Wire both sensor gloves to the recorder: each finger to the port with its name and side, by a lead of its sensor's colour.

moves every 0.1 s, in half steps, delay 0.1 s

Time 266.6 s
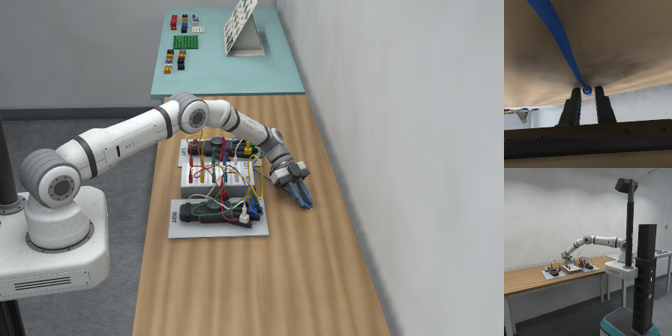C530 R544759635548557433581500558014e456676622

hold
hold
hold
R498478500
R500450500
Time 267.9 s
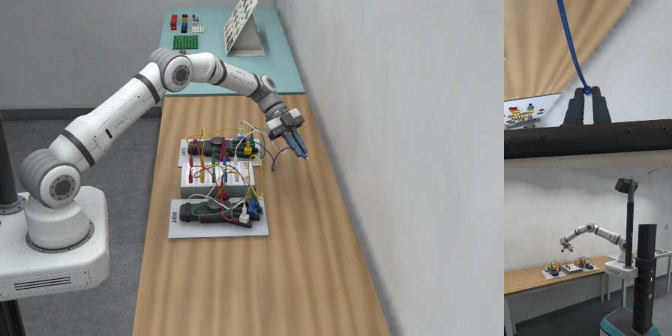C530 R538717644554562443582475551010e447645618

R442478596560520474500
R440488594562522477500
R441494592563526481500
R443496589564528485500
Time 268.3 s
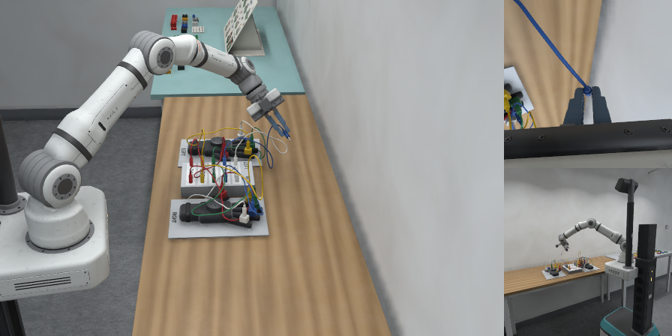C530 R525712665560572465580442519010e437634620

R445498589567530488500
R442494587568532492500
R442494587565534497500
R443494589566534501500
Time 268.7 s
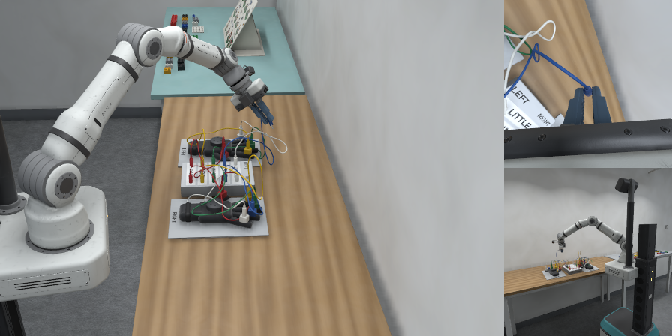C530 R514712684562578488573438471010e429629621

R443496589565534505500
R439498590563534508500
R438512595558534511500
R438530593553534514500
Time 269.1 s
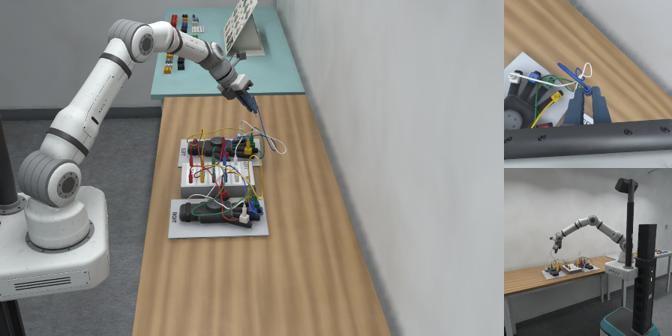C530 R501711704559580510561464429011e423628624

R446564578548532520500
R457592561542528521500
R475600535524516513500
R491592512507506504500
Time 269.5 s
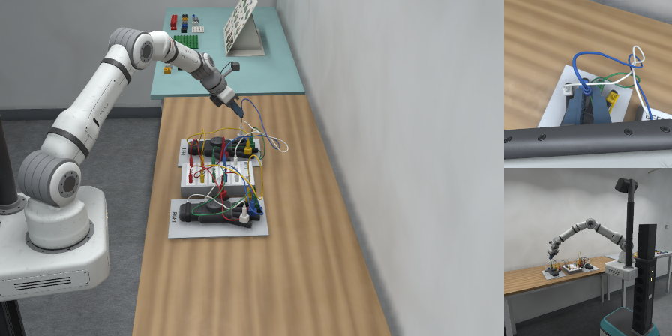C530 R491726720553582524545497411011e421635631

R500570502502500501500
R507548503
R514526505500500500500
R518510508
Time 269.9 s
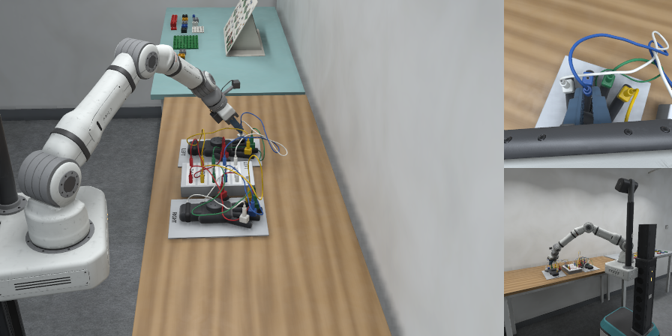C530 R491740721552582525545499411011e423644635

R521502511
R521498511
R519498510
R516496508
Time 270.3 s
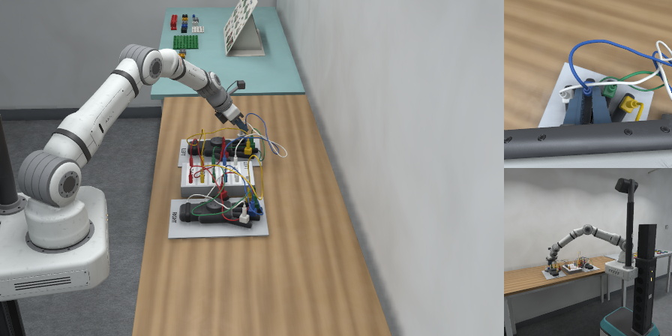C530 R496741723552582525545499411011e426648636

R512496506
R507496503
hold
hold
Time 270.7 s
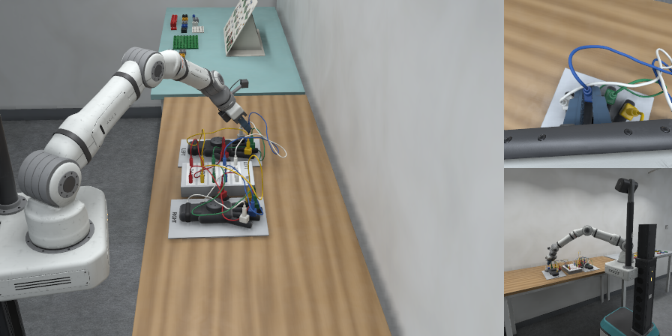C530 R498740724552582525545499411011e427650637

hold
R498502500
R498506500
R498510500
R500510500
R500510500
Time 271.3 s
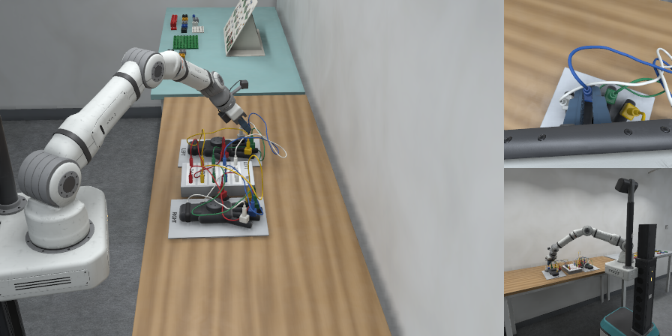C530 R498741724552582525545499411011e427651637

R500510500
R500512500
R500512500
R500512498
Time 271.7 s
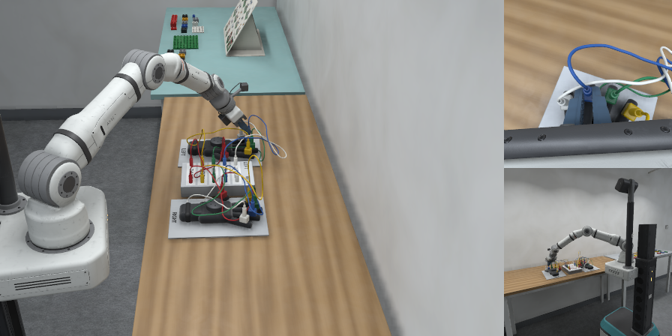C530 R498744724552582525545499411011e427652638

R500514500
R500516500
R500518500
R500518500
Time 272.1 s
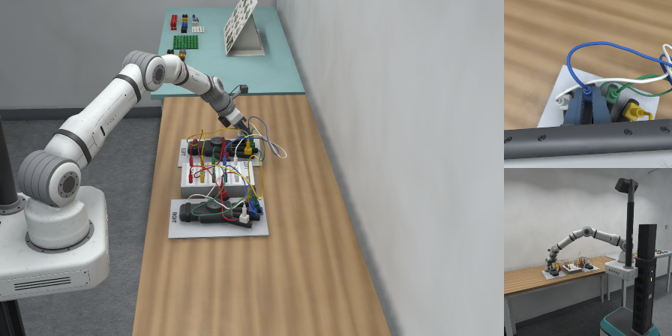C530 R498745724552581525545499410011e427653638

R500522500
R500526500
R500530500
R500530500
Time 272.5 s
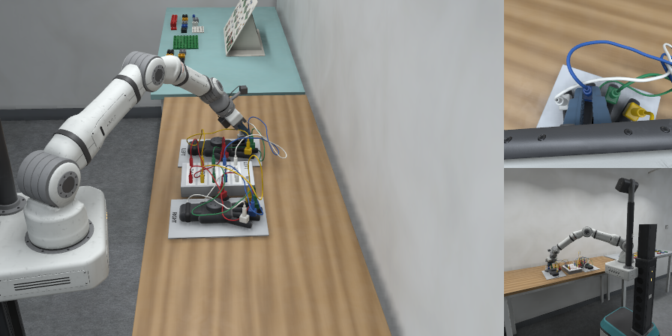C530 R498746724553581525545499410011e427654638

R500502502499500502500
hold
hold
hold
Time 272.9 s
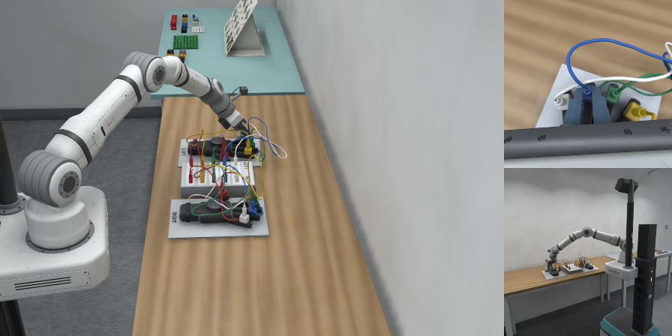C530 R498747724553581525544498410010e427654638

hold
hold
R500502500500498502517
R498498499
R488482494500500500500
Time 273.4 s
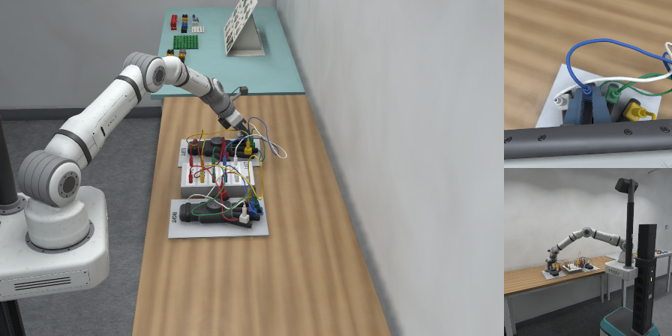C530 R498747724552582525545499411010e427654638

R475462489
R461436482
R453420476
R450400473
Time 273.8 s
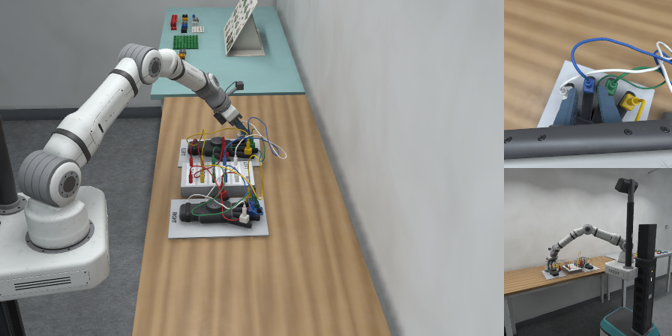C530 R493739722552581525545499411027e424646636

R451388475
R462378480
R476376487498500500532
R486392493
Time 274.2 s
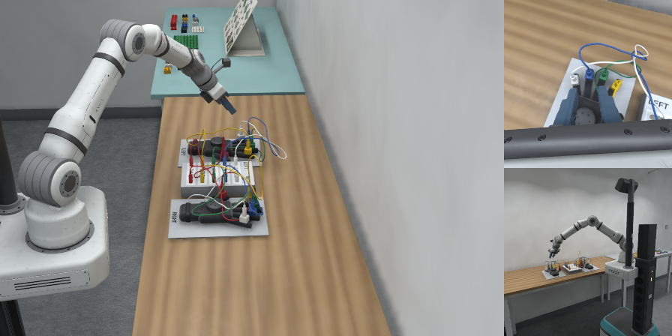C530 R483716717552581525545499411027e416627627

R493414497
R498436500
R500454500
R500476500
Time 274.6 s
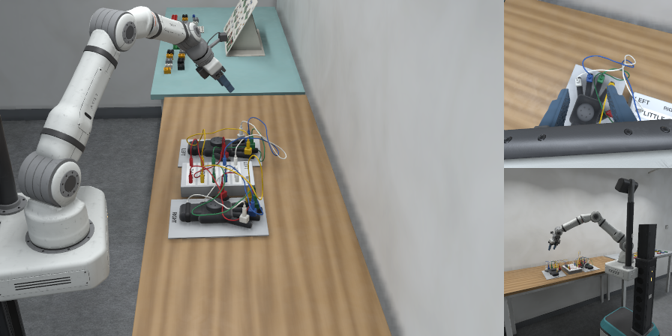C530 R481697716552582525545498411056e413620622

hold
hold
hold
hold
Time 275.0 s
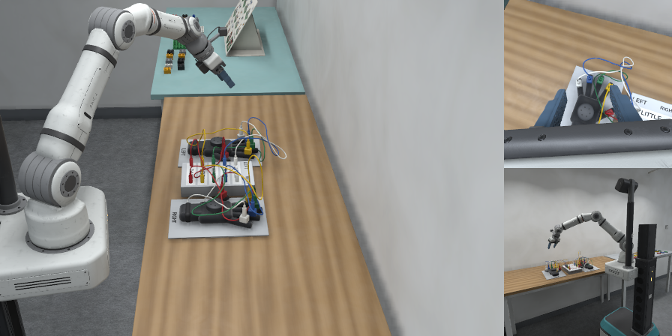C530 R481694716552582525545498411059e413619621

hold
hold
hold
hold
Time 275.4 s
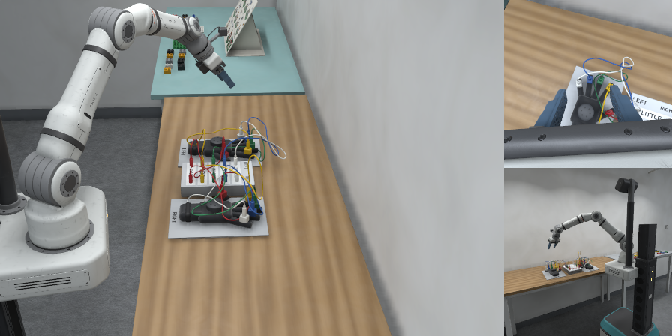C530 R481694716552582525545498411059e413619621

hold
hold
hold
hold
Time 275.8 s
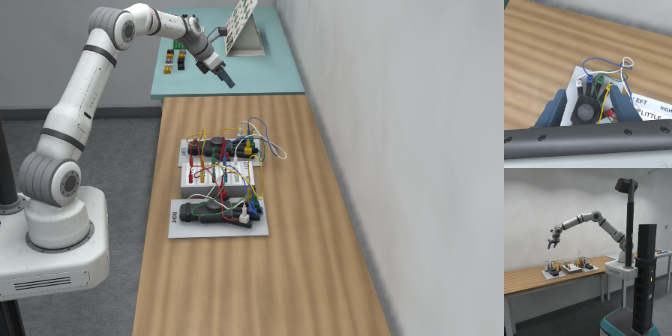C530 R481694716552582525545498411059e413619621

done
